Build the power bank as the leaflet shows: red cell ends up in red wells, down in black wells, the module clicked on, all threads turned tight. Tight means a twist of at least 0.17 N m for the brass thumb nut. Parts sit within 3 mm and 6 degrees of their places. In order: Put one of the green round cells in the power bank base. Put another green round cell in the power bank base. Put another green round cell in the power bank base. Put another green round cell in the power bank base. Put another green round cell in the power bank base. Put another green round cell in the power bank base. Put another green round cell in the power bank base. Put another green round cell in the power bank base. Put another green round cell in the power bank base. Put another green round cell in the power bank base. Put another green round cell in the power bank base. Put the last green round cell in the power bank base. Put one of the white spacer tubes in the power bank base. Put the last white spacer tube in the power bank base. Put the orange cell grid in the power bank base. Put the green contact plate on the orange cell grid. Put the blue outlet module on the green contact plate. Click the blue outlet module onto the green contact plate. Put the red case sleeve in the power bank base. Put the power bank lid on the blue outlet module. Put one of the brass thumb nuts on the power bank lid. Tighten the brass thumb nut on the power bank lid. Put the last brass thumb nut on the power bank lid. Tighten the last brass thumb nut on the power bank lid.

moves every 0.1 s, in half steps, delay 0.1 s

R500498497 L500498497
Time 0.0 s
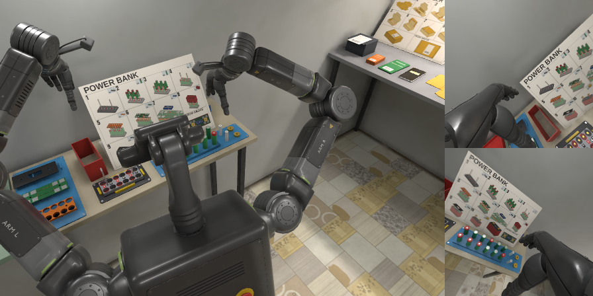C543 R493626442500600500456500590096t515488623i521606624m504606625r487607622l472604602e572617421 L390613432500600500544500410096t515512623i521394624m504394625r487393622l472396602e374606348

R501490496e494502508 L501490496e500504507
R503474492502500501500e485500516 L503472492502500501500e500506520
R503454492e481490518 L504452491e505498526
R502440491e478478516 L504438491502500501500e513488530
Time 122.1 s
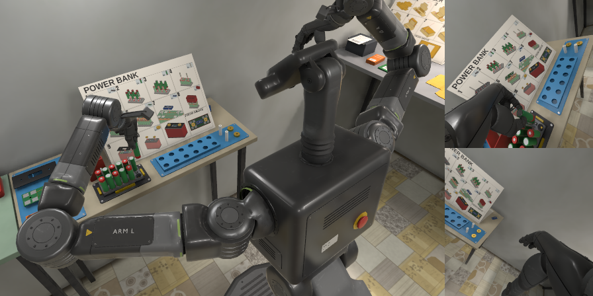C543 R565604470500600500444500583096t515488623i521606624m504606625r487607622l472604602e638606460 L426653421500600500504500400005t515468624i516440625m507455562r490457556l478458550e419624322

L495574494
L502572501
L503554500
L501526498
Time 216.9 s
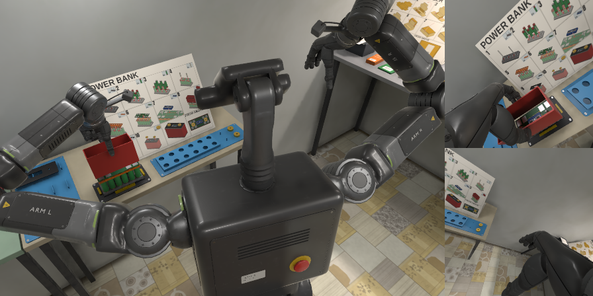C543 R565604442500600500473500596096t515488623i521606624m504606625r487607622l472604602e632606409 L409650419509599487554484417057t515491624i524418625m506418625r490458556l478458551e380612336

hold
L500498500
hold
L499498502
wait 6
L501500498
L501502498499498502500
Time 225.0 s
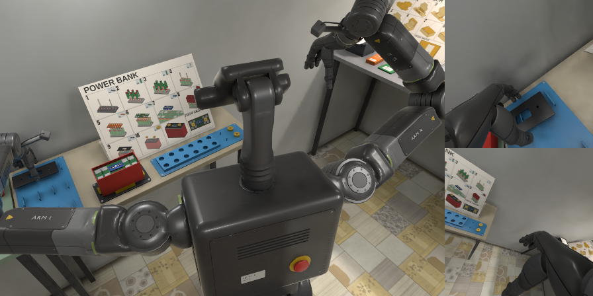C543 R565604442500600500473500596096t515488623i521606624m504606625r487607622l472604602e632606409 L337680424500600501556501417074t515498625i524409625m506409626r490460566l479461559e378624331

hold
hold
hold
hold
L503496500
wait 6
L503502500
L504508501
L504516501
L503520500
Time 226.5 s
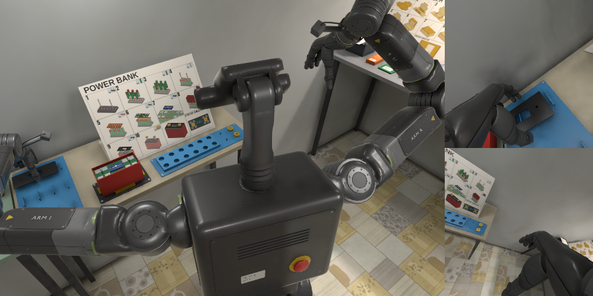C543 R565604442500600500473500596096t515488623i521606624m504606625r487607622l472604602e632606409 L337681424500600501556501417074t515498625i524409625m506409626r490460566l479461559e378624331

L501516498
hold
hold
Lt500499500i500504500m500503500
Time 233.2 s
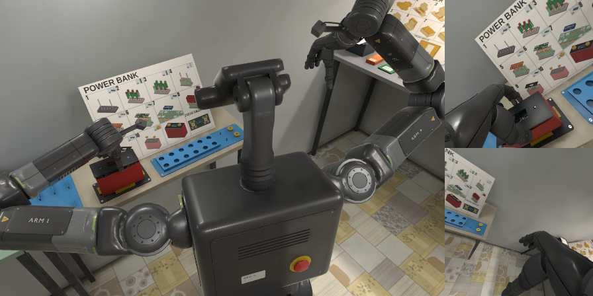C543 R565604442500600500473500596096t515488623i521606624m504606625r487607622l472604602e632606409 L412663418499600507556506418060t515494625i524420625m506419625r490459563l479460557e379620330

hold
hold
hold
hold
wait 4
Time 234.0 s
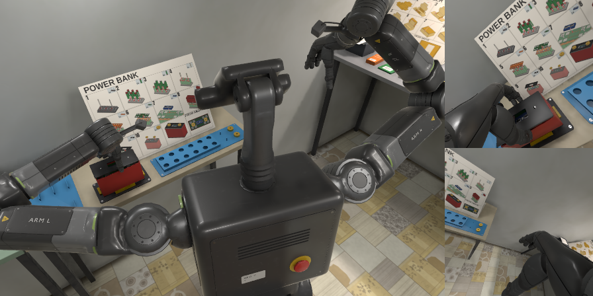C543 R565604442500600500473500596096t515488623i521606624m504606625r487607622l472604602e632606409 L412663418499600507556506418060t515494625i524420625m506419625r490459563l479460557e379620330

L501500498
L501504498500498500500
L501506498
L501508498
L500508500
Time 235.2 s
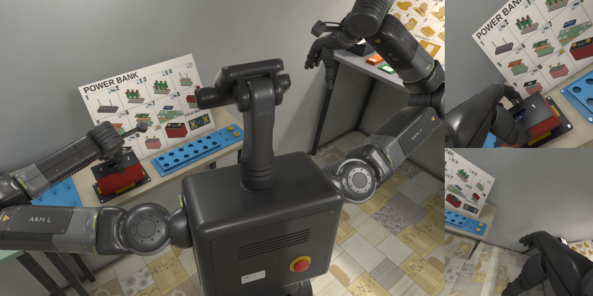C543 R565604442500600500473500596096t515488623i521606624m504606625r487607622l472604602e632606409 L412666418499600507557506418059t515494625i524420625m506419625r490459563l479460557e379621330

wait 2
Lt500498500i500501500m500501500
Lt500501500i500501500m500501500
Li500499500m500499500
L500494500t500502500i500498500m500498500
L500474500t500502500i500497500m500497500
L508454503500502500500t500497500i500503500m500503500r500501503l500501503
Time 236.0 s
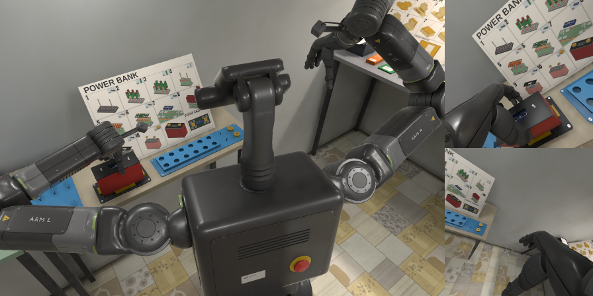C543 R565604442500600500473500596096t515488623i521606624m504606625r487607622l472604602e632606409 L412664418499600507557506418063t515496625i524418625m506417625r490459563l479460557e379620330

L542458524500508500500t500491500i500510500m500509500e506458545
L582478547500516500500t500488500i500511500m500512500e513438585
L609500565497522500500t500488500i500505500m500505500
L615514569497524500500t500489500i500503500m500504500
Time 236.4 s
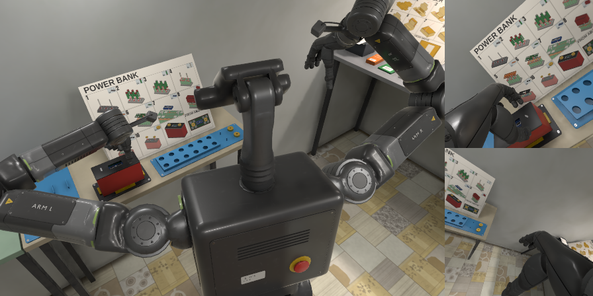C543 R565604442500600500473500596096t515488623i521606624m504606625r487607622l472604602e632606409 L425659425500600506549505413043t515485625i524428625m506427625r490460566l478461560e381610345

L618522569497526500500t500499500i499503500l501500499
L618522566498524499500t500501500m500503500r500499499l501499498e553468625
L618522566500524500500t500497500i500501500m500501500r500500501l501500500e563470620
L616520565500524500500i500501500r499500500l500499500
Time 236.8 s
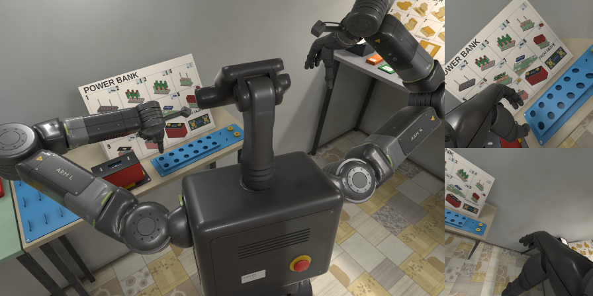C543 R565604442500600500473500596096t515488623i521606624m504606625r487607622l472604602e632606409 L449664439500600504534504406037t515482625i523430625m506430625r490460565l479461559e392603370

L618522566499526502500t500497500i500499500r500500501l500500501
L617522568498526499500t500498500i500499500e580504600
L615522567498524499500e586506592
L615522567498524499500e589510582
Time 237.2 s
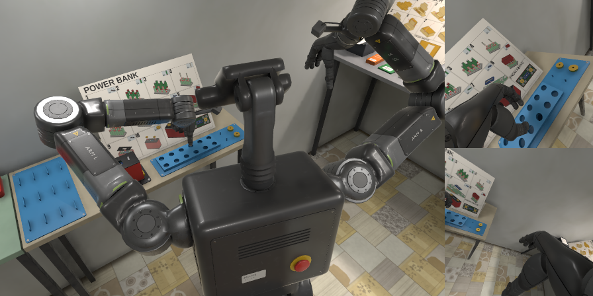C543 R566605442500600500473500596096t515488623i521606624m504606625r487607622l472604602e632606409 L473669453500600502517502402033t515478625i524430625m506429625r490460566l479461560e408603391

L615520567500524500500
L613520565500524500500
L613520565500526500500e594530561
L609522565500524500500e596530552
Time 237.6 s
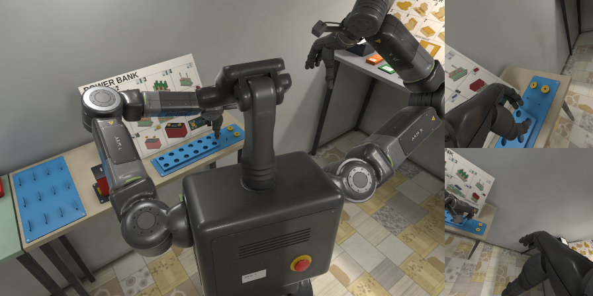C543 R566605442500600500473500596096t515488623i521606624m504606625r487607622l472604602e632606409 L496674466500600500500500400033t515477625i524429625m506429625r490460566l479461560e427607405

L587528553500520500500e583530540
L561530539501514498500
L528520519
L508508506
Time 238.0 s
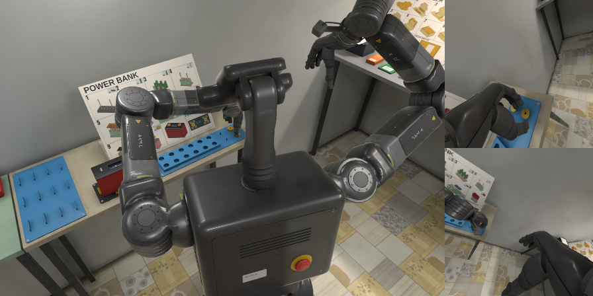C543 R566605442500600500473500596096t515488623i521606624m504606625r487607622l472604602e632606409 L511679474500600499490499401033t515477625i524429625m506429625r490460566l479461560e440613411

hold
hold
hold
hold
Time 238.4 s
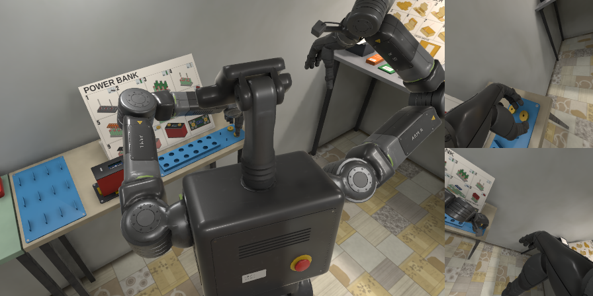C543 R566605442500600500473500596096t515488623i521606624m504606625r487607622l472604602e632606409 L511680474500600500490500401033t515477625i524429625m506429625r490460566l479461560e440613411

hold
L496496499
L494496498
hold
hold
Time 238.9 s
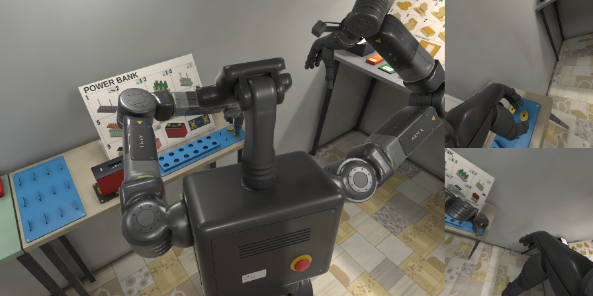C543 R566605442500600500473500596096t515488623i521606624m504606625r487607622l472604602e632606409 L510680474500600500490500401033t515477625i524429625m506429625r490460566l479461560e440613411

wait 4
L496508499
L494518501
L494524501
L497520498t500496500i500503500m500503500
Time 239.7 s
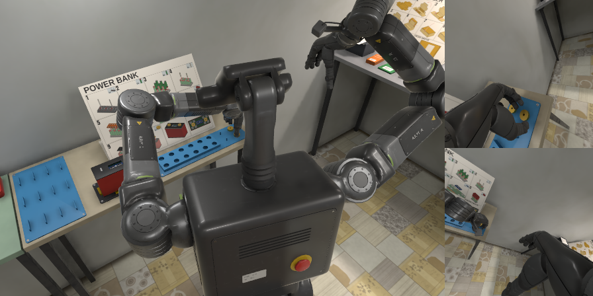C543 R566605442500600500473500596096t515488623i521606624m504606625r487607622l472604602e632606409 L510682475500600500490500401033t515477625i524429625m506429625r490460566l479461560e439615412

L500512497t500494500i500505500m500505500
Li500505500
Lt500494500i500505500m500505500
Lt500495500i500505500m500505500
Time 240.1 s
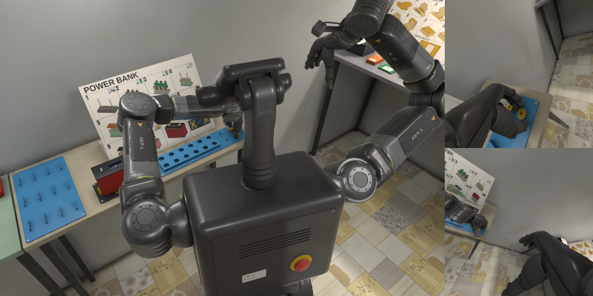C543 R566605442500600500473500596096t515488623i521606624m504606625r487607622l472604602e632606409 L510684475500600500490500401023t515472625i524434625m506434625r490460566l479461560e439616412

Lt500495500i500505500m500505500
Lt500498499i500501500m500501500
Lt500493498i500502499m500501499r500500499
Lt500489496i499504498m500503498r500500497l500500498
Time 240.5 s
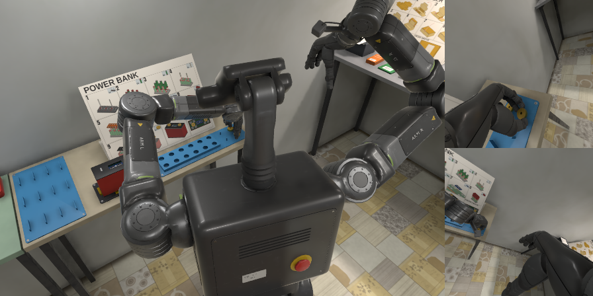C543 R566605442500600500473500596096t515488623i521606624m504606625r487607622l472604602e632606409 L510684475500600500490500401019t515471625i524437626m506437626r490460566l479461560e439616412

Lt501487496i499506498m500505497
L498492496m500506498r500500497l501500497
L498466496t501493498i499504499m500505498r500500497
L494436495500498500500l501499498
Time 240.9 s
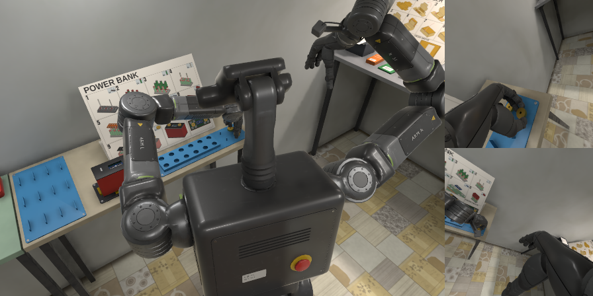C543 R566605442500600500473500596096t515488623i521606624m504606625r487607622l472604602e632606409 L510684475500600500490500401017t515469624i524437625m507436625r491460563l479461557e439615412

L466424479500486500500r499500497l500500498e479446482
L434432458500472500500l500500498
L403446439500458500500t501492498r500500497l500500498
L389458431500452500500t501491498l500499498
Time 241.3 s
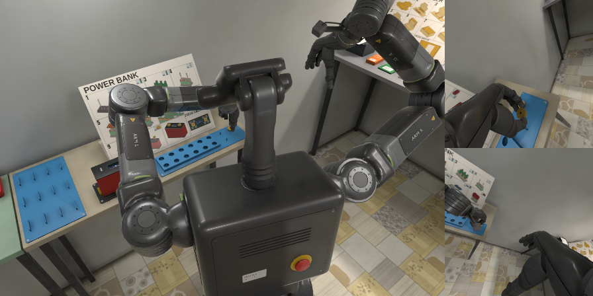C543 R566605442500600500473500596096t515488623i521606624m504606625r487607622l472604602e632606409 L501671470500600500502500400018t515470624i523437625m507437625r490460560l479460554e431605406

L381462428499448502500t501489498i500505499r500499498l500499498e430462450
L383464427499448502500t501488497m499506498l500499498e434462445
L383464427499448502500r499499499e435466441
L381466425497448500500t501489497i499506498r500499499l500499499e435472436
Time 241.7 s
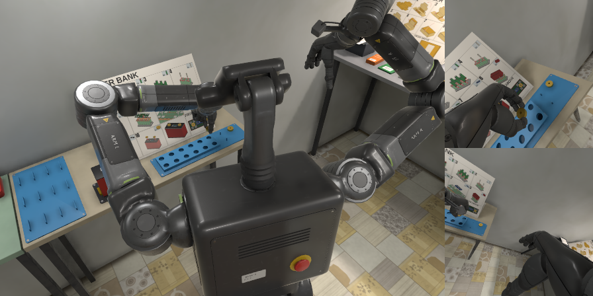C543 R566605442500600500473500596096t515488623i521606624m504606625r487607622l472604602e632606409 L479663456500600501536501407017t515469624i524437626m506436625r490459557l478459552e416598395

L378466426497446500500l500499499e435476431
L378470426499446502500e434484428
L378476426500446500500r500499499e438492426
L378484426499446502500e438500423
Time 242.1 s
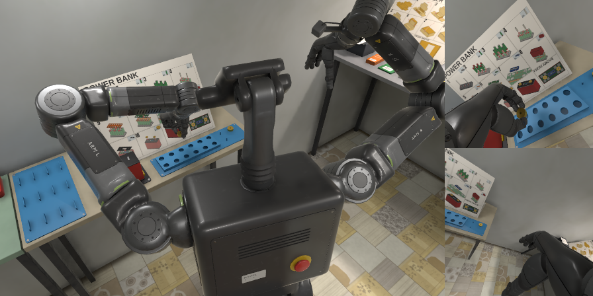C543 R566604442500600500473500596096t515488623i521606624m504606625r487607622l472604602e632606409 L455657442500600501567500426017t515469624i524438625m506437625r490458557l478458551e403594381

L378492426497448500500e442508421
L377496425497448500500e441518415
L377498425499446502500e444526415
L377500425499446502500e449528412
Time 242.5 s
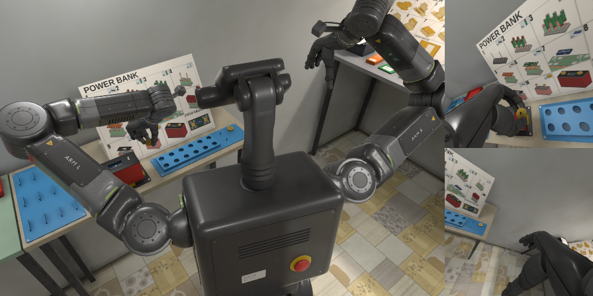C543 R566605442500600500473500596096t515488623i521606624m504606625r487607622l472604602e632606409 L434656430501600500586500449017t515469624i524438625m506437625r490458556l478458551e394596368

L377500425499446502500
L383504427499448502500
L403516439499458502500
L430524457499470502500
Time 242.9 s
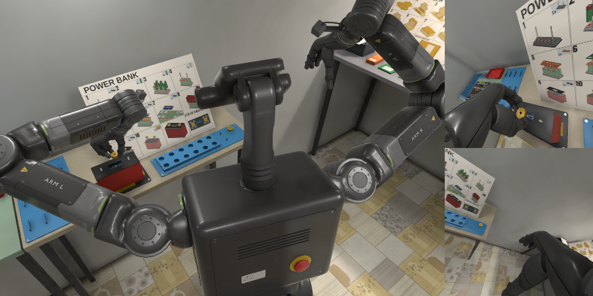C543 R565604442500600500473500596096t515488623i521606624m504606625r487607622l472604602e632606409 L408656414500600501599500487017t515469624i524438625m506437625r490458556l478458551e383605348

L464520478
L486510492t501493498i499504499m500504499
L498500499500498500500
hold
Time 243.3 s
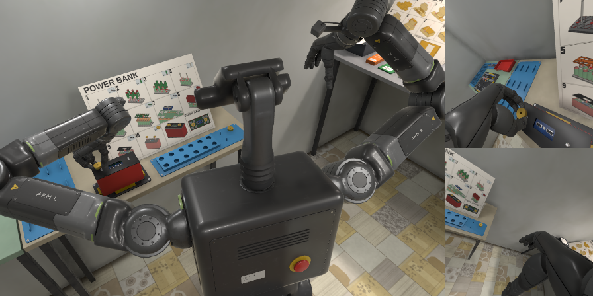C543 R565604442500600500473500596096t515488623i521606624m504606625r487607622l472604602e632606409 L401660410500600500600500496017t515469624i524438625m506437625r490458556l478458551e382608344

L501498498500500500500t501492498
hold
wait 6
L503498500
hold
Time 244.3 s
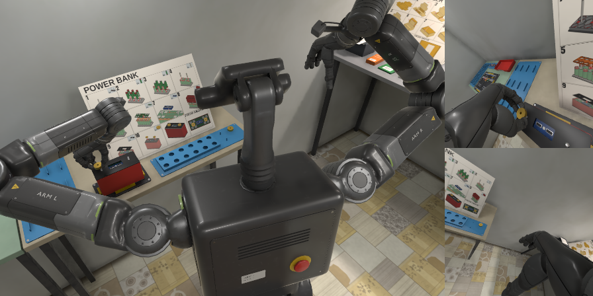C543 R565604442500600500473500596096t515488623i521606624m504606625r487607622l472604602e632606409 L401660410500600500600500497018t516470624i524437625m506437625r490458556l478458551e382608345

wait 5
L501498498
L506500499
L507504500
L506506499
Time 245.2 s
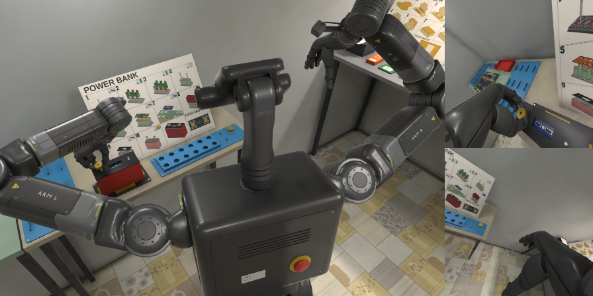C543 R565604442500600500473500596096t515488623i521606624m504606625r487607622l472604602e632606409 L402660410500600500600500497018t516470624i524437625m506437625r490458556l478458551e382608345

L501508498
L500510497
L500510497
hold
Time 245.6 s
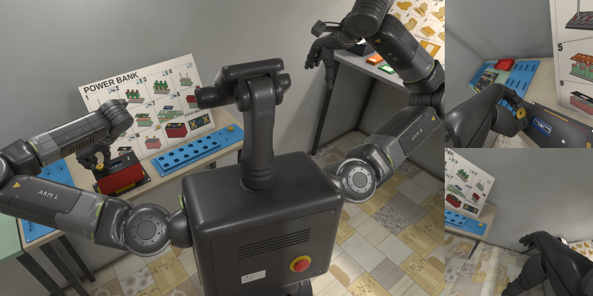C543 R565604442500600500473500596096t515488623i521606624m504606625r487607622l472604602e632606409 L402662410500600500600500497018t516470624i524437625m506437625r490458556l478458551e382609346

hold
hold
L500498500500546500500t500489497i499506498m500506497e491514456
L500500500500592500500t500488497
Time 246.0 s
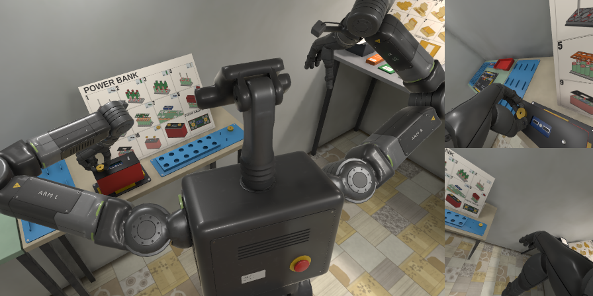C543 R565605442500600500473500596096t515488623i521606624m504606625r487607622l472604602e632606409 L402663410500600500599500488017t516470624i524438625m506437625r490458556l478458551e381610343

L501498498501618498500
L501498498501620498500
L501498498500618500500t501487496i499506498m500507497
L501498498502614501500t501484495i499507498m500508497
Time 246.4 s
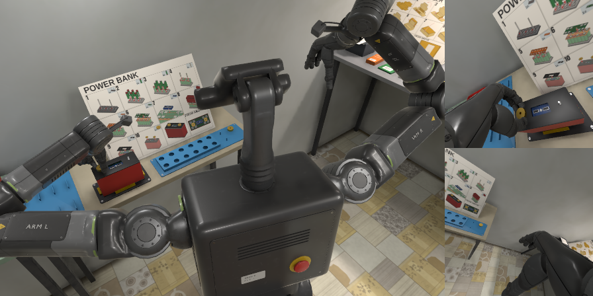C543 R565604442500600500473500596096t515488623i521606624m504606625r487607622l472604602e632606409 L402663410501600499560499420017t515469624i524438625m506437625r490458556l478458551e379625321

L500498500502610501500t501483495i499508498
L500498500502608501500r499499500
L502498501502606501500
L502498501502606501500
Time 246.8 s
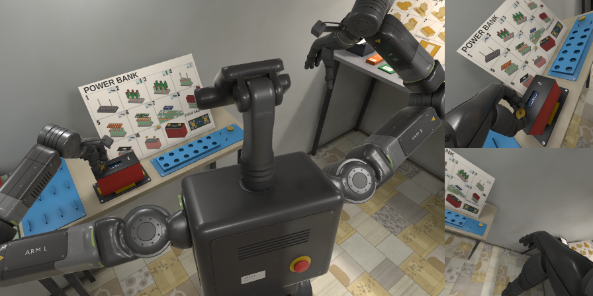C543 R565604442500600500473500596096t515488623i521606624m504606625r487607622l472604602e632606409 L402663410500600499490499400016t515469624i524439625m506437625r490457556l478458551e381632313

L502498501500606500500
L502498501500612500500
Re500502500 L502498501501616498500e489450567
L502498501501620498500
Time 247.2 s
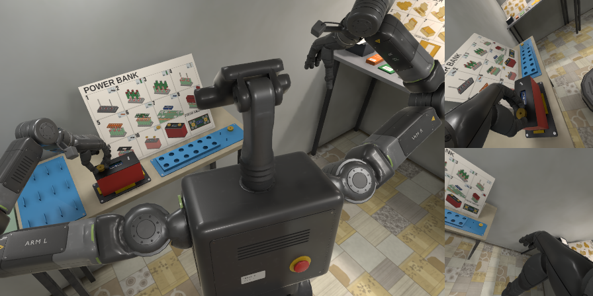C543 R565604442500600500473500596096t515488623i521606624m504606625r487607622l472604602e632606409 L402663410500600500425500434016t515470625i524439625m506438624r490457556l478458551e379626321

L502498501500620500500
L504498501500620500500e505442606
L504498501500624500500
L504498501499622502500
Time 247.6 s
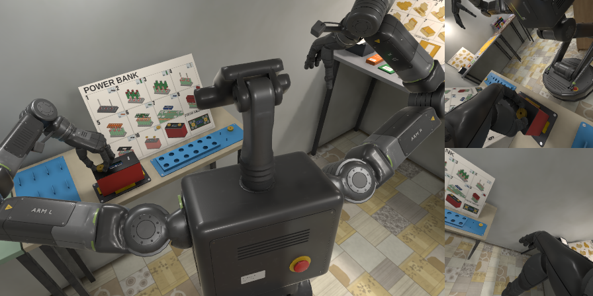C543 R565604442500600500473500596096t515488623i521606624m504606625r487607622l472604602e632606409 L402663410501600501400500509016t516469625i524439625m506438625r490457556l478458551e380615340

L506498499499614502500t500488496i499505498m500505498e521470596
L506498499499572502500t500496499i500502499m500501499
L504498498499532502500t499500500i500499500m500499500
Lt499501500i500499500m500498500
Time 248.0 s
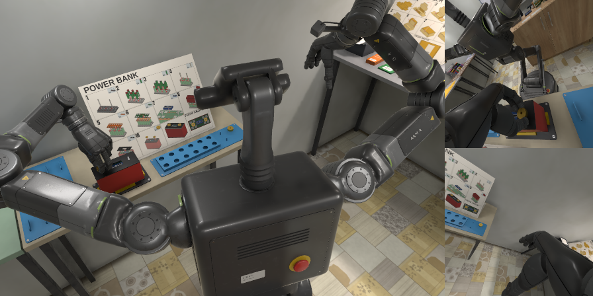C543 R565604442500600500473500596096t515488623i521606624m504606625r487607622l472604602e632606409 L402663410501600501419500558019t518471625i525437625m506438624r490457556l478458551e382611352

L502498497499490502500t498501500i500498500m500497500
L501498498499450502500t498502500i500498500m500497500
L500498497499408502500t498504499i500495500m500496500r500501502l500501501e483522430
L501498496500384500500t498503499i499496500m500497501r500502503l500502504
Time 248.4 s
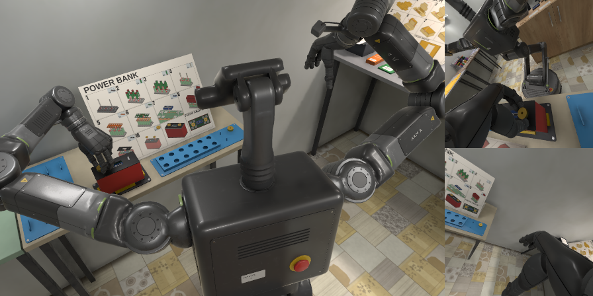C543 R565605442500600500473500596096t515488623i521606624m504606625r487607622l472604602e632606409 L402663411500600500405500532025t516474625i524435625m506434624r490457556l478458551e381613346

L499498494500378500500t499501500r501503505l501503504
L500498497500378500500r500501506l501501505
L500498497500378500500t500499500r500500504
L501498498502382501500r500499503l501500503
